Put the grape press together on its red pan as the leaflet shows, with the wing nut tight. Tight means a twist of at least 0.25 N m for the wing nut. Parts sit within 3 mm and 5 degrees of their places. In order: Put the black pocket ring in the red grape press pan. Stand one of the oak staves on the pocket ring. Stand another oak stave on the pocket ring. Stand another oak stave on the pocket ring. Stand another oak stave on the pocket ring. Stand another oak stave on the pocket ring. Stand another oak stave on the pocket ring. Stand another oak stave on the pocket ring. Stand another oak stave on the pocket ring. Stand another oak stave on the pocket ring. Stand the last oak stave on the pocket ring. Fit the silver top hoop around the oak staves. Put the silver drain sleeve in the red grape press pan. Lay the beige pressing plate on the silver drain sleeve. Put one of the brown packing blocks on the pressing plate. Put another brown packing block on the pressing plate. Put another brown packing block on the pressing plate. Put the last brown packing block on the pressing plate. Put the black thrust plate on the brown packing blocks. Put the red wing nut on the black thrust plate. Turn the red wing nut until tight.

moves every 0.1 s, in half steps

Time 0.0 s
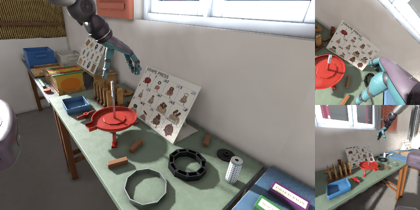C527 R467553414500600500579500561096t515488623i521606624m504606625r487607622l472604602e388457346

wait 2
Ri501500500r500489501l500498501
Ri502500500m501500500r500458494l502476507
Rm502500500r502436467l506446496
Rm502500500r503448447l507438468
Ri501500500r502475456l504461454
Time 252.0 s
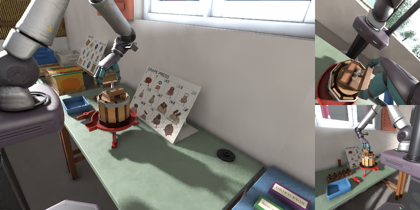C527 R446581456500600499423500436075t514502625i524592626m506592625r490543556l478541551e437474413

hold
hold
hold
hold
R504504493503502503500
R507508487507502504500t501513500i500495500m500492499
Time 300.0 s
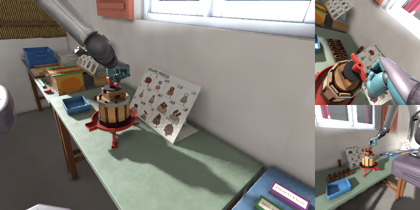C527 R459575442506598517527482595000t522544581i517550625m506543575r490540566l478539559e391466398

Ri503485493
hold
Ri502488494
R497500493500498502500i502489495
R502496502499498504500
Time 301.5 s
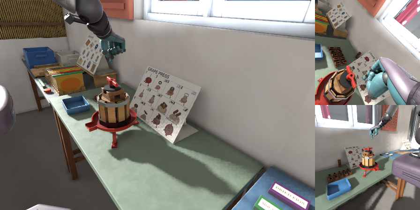C527 R454547439504599517526483595000t521544581i518544623m506543575r490540566l478539559e373459386

Ri499503501
R497494495i500502501
hold
Ri500501500
hold
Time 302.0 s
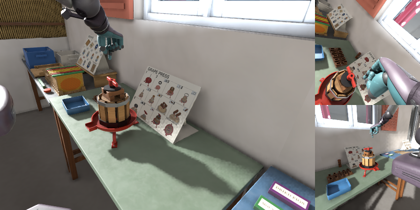C527 R453545438504599516526483595000t521544581i518547624m506543575r490540566l478539559e371458384

Rt500500504i499506502m500500502
Rt498496522i499522505m499501515r500499508l500499502
Rt496476540i500537504m498519538r499502529l501497518
Rt495452538i502544499m498549546r498530552l498516543
Rt496449521i505538496m499558534r498558547l493550545
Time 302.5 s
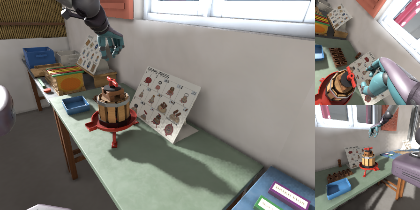C527 R453545438504599516526483595052t517513624i518586629m504573620r489552609l477541592e372458384

Rt498466504i502525495m500546513r499559526l492564525
Rt499486498i503514496l496546503
Rt499494499r500518498l500523493
Ri501504499l501509495
hold
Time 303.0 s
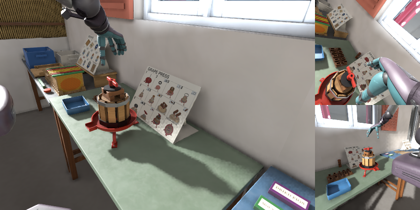C527 R453545438504599516526483595096t515488623i521603625m504606625r488606622l472602603e372458384

hold
hold
hold
hold
hold
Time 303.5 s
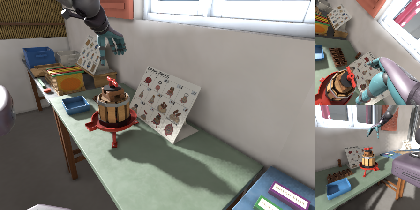C527 R453545438504599516526483595096t515488623i521605624m504606625r488606622l473601604e372458384

hold
hold
hold
hold
hold
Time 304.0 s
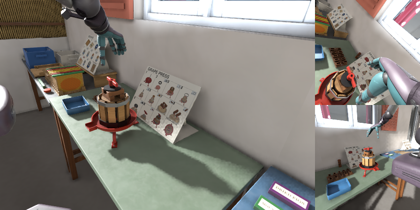C527 R453545438504599516526483595096t515488623i521605624m504606625r488606622l473601604e372458384

done
